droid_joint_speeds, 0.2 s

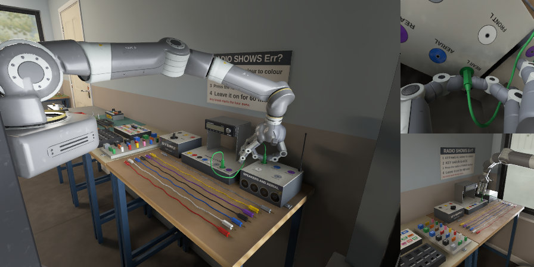R joints 22 81 -57 56 -80 -85 32, 612 -484 957, 18 10 -98, -15 99 8, 7, tips 0 -16 155, 30 95 176, 0 14 159, -30 95 176. Torso joints 923. Base. Camera -263 -508 1323, 90 32 -29, 34 -94 1

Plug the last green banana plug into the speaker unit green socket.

[-0.02, -0.07, -0.01, 0.05, -0.02, -0.04, 0.00, 1.00, 0.000, -0.084, 0.074, 0.000, 0.062, -0.030, 0.000, 0.114, 0.104, 0.000, 0.071, -0.036, 0.000, 0.000, 0.000, 0.00]
